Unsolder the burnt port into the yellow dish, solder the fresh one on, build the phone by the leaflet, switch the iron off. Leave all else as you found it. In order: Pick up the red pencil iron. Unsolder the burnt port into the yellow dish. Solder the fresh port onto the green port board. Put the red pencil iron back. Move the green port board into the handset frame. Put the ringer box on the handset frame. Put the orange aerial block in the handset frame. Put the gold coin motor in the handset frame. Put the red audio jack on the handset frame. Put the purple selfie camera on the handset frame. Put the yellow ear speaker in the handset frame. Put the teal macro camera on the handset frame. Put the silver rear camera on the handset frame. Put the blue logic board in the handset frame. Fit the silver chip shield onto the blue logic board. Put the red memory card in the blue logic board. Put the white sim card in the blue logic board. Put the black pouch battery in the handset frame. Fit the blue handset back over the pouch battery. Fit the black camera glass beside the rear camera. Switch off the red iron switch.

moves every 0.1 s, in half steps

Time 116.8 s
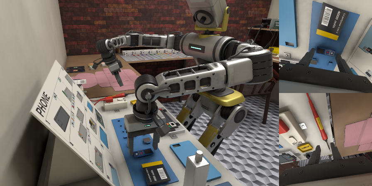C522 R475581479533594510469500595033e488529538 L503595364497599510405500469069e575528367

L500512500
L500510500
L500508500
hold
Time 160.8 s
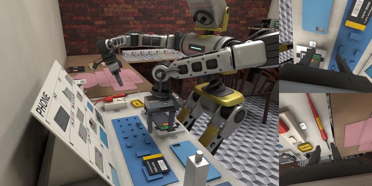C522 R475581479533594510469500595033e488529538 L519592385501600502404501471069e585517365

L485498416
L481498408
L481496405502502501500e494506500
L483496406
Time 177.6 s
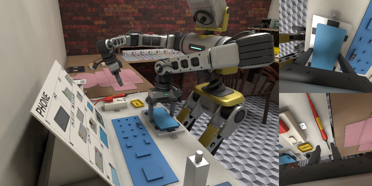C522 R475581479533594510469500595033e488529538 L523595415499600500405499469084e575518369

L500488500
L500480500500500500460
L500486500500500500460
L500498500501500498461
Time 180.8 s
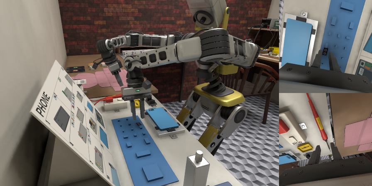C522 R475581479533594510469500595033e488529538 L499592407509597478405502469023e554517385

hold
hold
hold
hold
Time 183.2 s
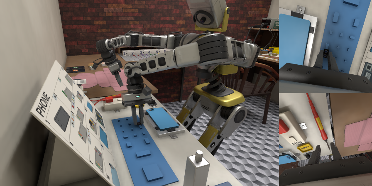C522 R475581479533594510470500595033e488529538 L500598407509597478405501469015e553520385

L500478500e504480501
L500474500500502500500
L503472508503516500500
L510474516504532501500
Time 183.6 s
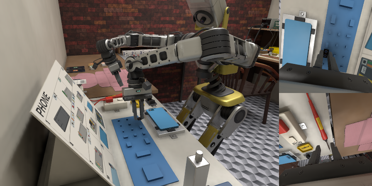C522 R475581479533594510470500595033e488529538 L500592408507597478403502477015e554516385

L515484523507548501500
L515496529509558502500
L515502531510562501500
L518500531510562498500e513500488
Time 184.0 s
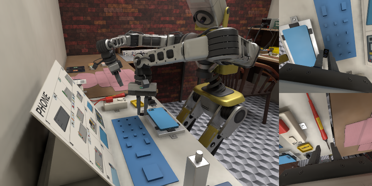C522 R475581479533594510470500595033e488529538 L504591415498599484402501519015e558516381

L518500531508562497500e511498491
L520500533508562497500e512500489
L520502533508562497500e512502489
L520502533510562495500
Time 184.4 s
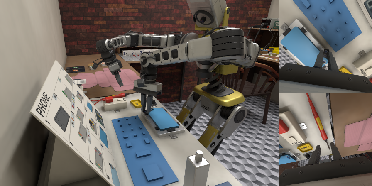C522 R475581479533594510470500595033e488529538 L507591421495599491418501557015e561516379

L520500533508562494500
L521500531506560492500
L521500528505556494500
L519502527505552494500
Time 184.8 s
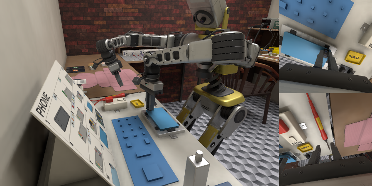C522 R475581479533594510470500595033e488529538 L512591428497600498455500589015e561518378

L513500519504538495500e496498505
L508500512503524497500
hold
hold
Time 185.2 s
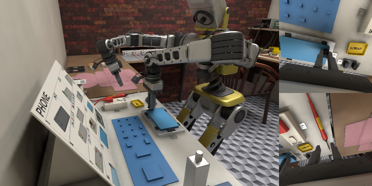C522 R475581479533594510470500595033e488529538 L514591430499600500469500595015e561518378

L500500500
hold
hold
hold
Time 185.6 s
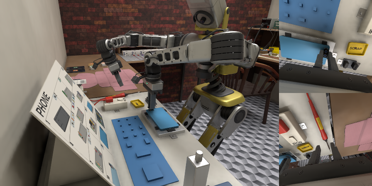C522 R475581479533594510470500595033e488529538 L514591430499600500469500595015e561518378

hold
hold
L500506500498500499500
L500514500
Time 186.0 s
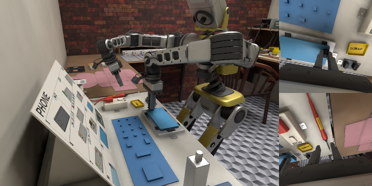C522 R475581479533594510469500595033e488529538 L514591430499600500469500595015e561518378

L500514500
L500510500
L500508500
L500506500
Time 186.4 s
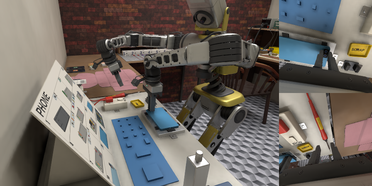C522 R475581479533594510469500595033e488529538 L514594430500600499469500595015e560519378

hold
L500502500500500500505
hold
hold
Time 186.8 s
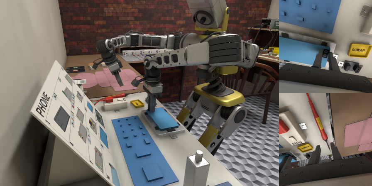C522 R475581479533594510469500595033e488529538 L514594430500600500469500595020e560519378

hold
hold
hold
L498492499
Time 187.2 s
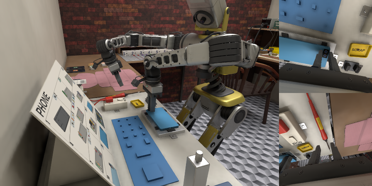C522 R475581479533594510470500595033e488529538 L514594430500600500469500595020e560519379

L498488499500500500486
L500490500
L500498500
L500508500
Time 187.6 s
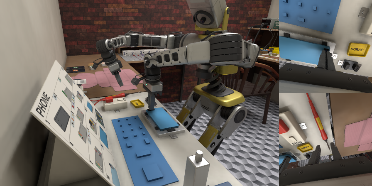C522 R475581479533594510470500595033e488529538 L514593430500600500469500595003e560519378

L500516500
L500518500
L500520500501500498500
L501524498
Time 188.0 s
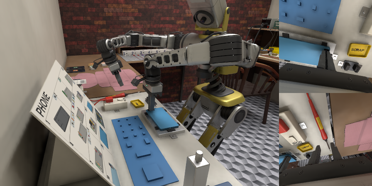C522 R476581479532594510469500595033e488529538 L514594430499600500469500595003e560519378

L501528498
L501528498
hold
hold
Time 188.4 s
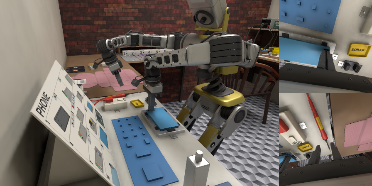C522 R476581479532594510469500595033e488529538 L514594430499600500469500595003e560520378

R496502486499500504467 L501516498
R496502471498500509500 L501504498500502500533
R494500445494500516500 L500490500
R491500424492500525500 L501474498500500500500
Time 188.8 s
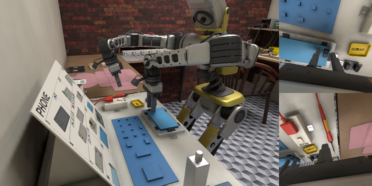C522 R474581470524597508470500595000e488529535 L514592430500600500469500595036e560520378

R490500407491500529500 L505442491e515470495
R491504403490500531500 L511422481e529460488
R492512414489500528500 L519416469e542458481
R492524435492500522500 L524424463
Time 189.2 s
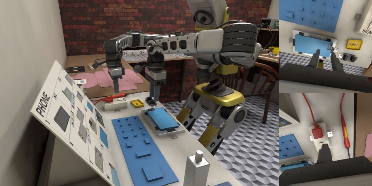C522 R473582453505600502469500595000e489527522 L516579426499600500469500595036e566512375

R496528465 L520442470
R499528489499500504500 L514466480
R500524500 L505486491
R500520500
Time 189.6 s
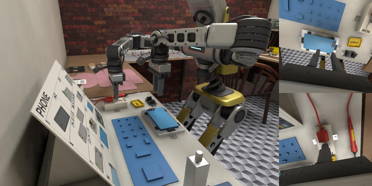C522 R472588449500600500469500595000e490529518 L519570421499600500469500595036e572510373

R500516500
R500512500 L500500500
R502512501
R502508501
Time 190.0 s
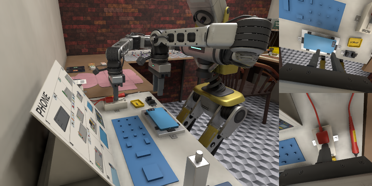C522 R472590448500600500470500595000e490530518 L519570421500600500469500595036e572509373

R502492501
R502478501501500498530
R502468501
R502466501
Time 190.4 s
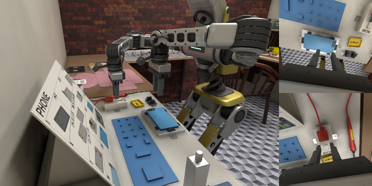C522 R472585449500600500470500595030e490528518 L519570421500600500469500595036e572509373

R503450505
R508432515
R515428531
R520438544
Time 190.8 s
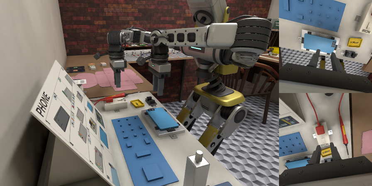C522 R475572453500600500470500595030e490522522 L519570421500600500469500595036e572509373

R520458538
R513474524
R507488511
R502498504
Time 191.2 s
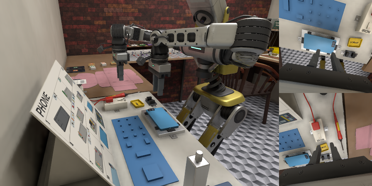C522 R477567458500600500469500595030e489519529 L519570421500600500469500595036e572509373

R499502502500500500500
hold
hold
hold
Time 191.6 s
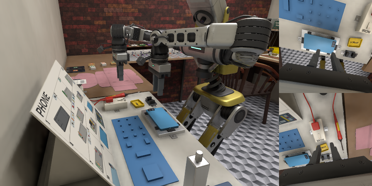C522 R477567458500600500469500595030e489519529 L519570421500600500469500595036e572509373

hold
hold
hold
hold
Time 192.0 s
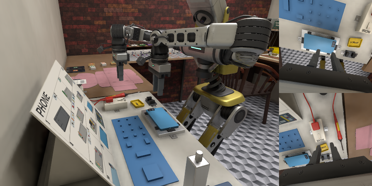C522 R477567458500600500469500595030e489519529 L519570421500600500469500595036e572509373

hold
hold
hold
hold
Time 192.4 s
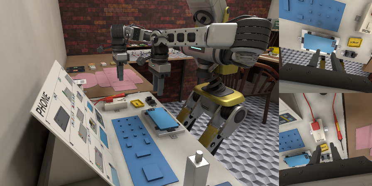C522 R477567458500600500469500595030e489519529 L519570421500600500469500595036e572509373

hold
hold
hold
hold
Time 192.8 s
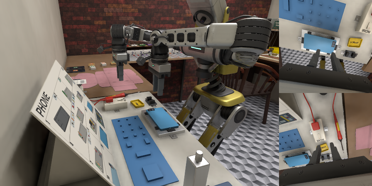C522 R477567458500600500469500595030e489519529 L519570421500600500469500595036e572509373

done
